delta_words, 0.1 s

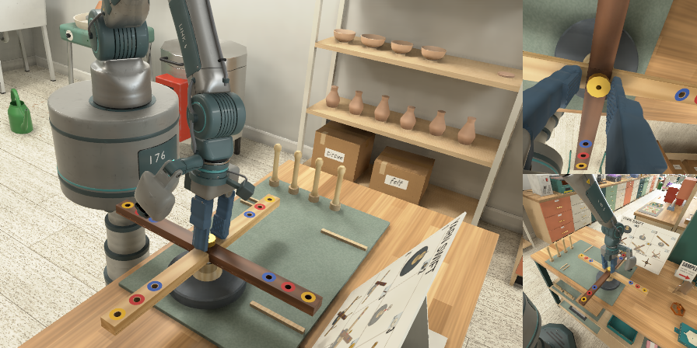R -70 538 697, -7 99 -8, -60 -11 -79, 38. Base. Camera 654, 4 48 87, 100 -8 0

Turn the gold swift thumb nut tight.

R right 1 away 1 tipaway 0 open 6 B500500500
